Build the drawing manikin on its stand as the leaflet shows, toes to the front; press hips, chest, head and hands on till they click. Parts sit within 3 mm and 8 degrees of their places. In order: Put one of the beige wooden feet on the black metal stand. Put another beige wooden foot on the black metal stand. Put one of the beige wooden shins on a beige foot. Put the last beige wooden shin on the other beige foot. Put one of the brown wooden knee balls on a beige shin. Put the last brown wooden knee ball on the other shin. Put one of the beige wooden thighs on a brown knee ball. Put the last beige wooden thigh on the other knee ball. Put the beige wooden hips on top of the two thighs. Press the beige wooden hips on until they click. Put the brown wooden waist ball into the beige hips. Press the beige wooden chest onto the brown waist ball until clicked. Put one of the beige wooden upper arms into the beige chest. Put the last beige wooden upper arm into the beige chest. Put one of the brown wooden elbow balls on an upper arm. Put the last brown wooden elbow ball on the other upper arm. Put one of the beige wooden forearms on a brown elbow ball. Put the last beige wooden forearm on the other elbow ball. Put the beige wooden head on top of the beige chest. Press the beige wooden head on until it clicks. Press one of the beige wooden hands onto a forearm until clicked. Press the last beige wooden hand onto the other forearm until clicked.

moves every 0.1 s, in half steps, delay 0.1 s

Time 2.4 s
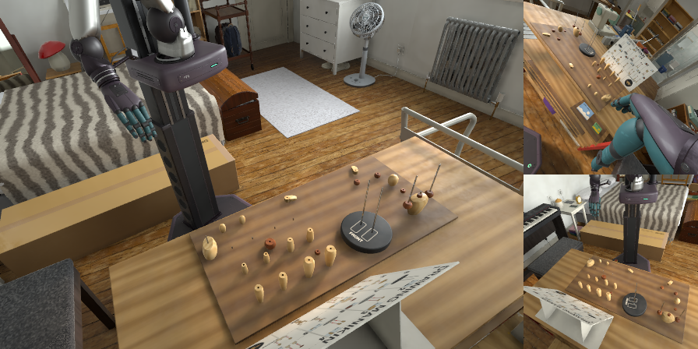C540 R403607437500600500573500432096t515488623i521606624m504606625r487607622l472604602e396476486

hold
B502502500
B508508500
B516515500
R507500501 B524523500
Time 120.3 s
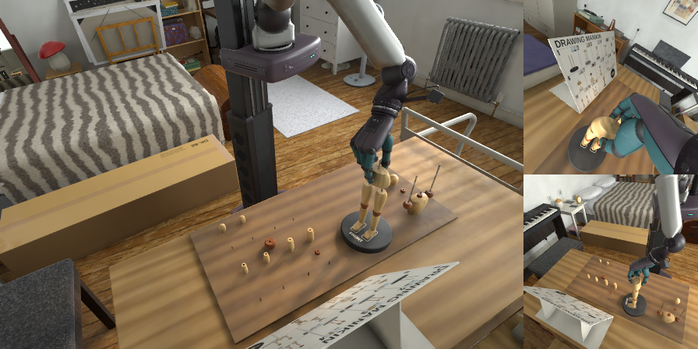C540 R558623388514597481420500439022t514520625i514570626m507545562r490543556l478541551e520507444

R497500500501500499500
R499502499
R497504497503502497500
R499504499
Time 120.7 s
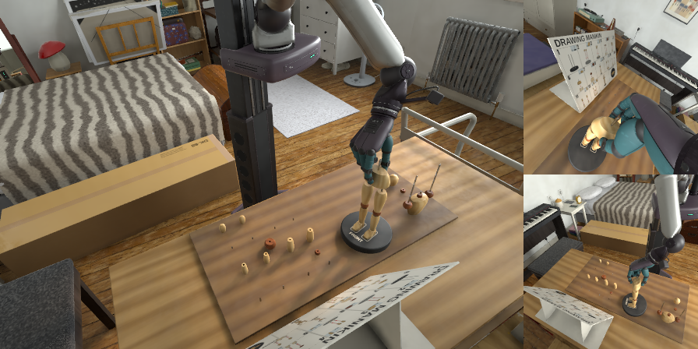C540 R558623387515597482420501440022t514520625i514570626m507545562r490543556l478541551e520507444

R499504499
R499504501
R499508501
R499510501
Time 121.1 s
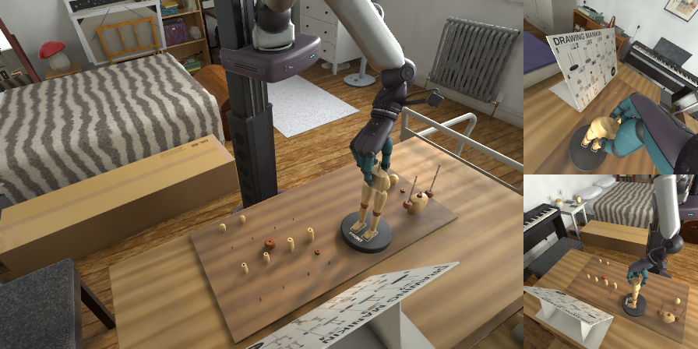C540 R558624387515597482420502440022t514520625i514570626m507545562r490543556l478541551e519508443

R499512501
R499512501
R499510501
R499506501
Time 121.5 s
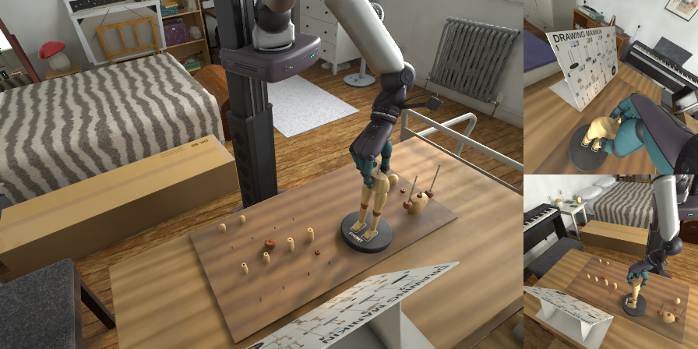C540 R558627387515597482420502440022t514520625i514570626m507545562r490543556l478541551e520509443

hold
Rt500515497
hold
hold
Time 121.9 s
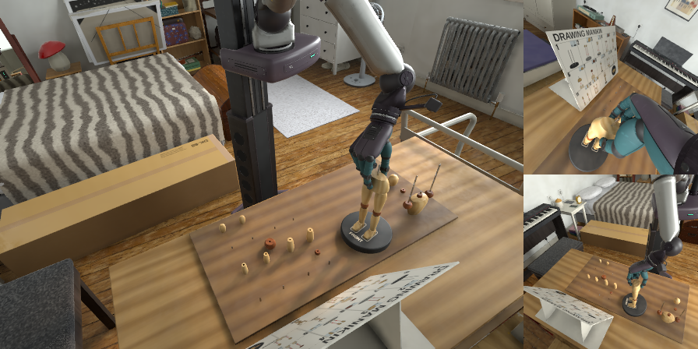C540 R558627387515597482420502440022t514520625i514570625m507545562r490543556l478541551e520510442

R499502501t500507499i501493499
Rt501500500i500499500
Rt500498500i500502500
R499500501t500496500i500504500
R499484504499500501500t500494500i500508500m500499503r500499502l500499501
R499466504m500499506r500500504l501497503
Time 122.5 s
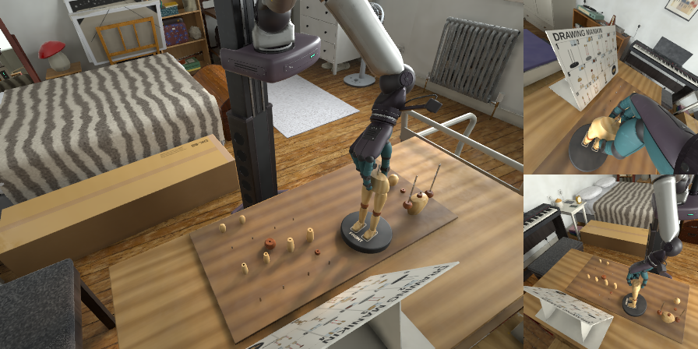C540 R558627387515597482420501440029t514516625i514575626m507545563r490543557l478541551e520510442

R500452506t501500500i501503500r500499504l501498505
R499452507499500501500m500500506r500497504
R500466506m500500505r500497504
Rm500499505r500499505l500500502
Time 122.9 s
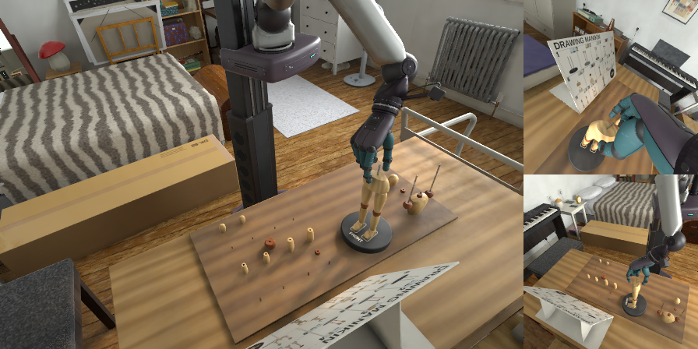C540 R558620388514597481420500440031t515515625i515578626m507544571r490540562l479539556e519505445

hold
R499496501r500500502l500500502
Rr500500501
Rl500500502
